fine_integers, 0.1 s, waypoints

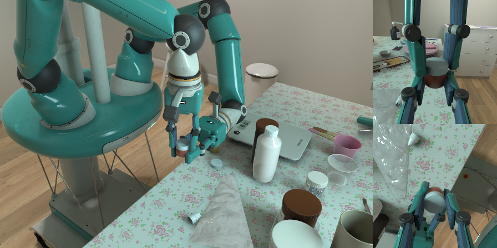R 515 -157 148, 0 0 -100, -91 -41 1, 32. L 515 -153 114, 0 -100 -1, -100 0 0, 27. Camera 841 -608 543, -49 69 -53, 81 58 2
51502,-15651,14840,26333,-17034,-31,3153,51471,-15328,11377,12113,-12143,12055,2747

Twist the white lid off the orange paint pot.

51521,-15645,14801,27661,-14838,-30,0,51518,-15284,11401,12142,-12116,12083,6564
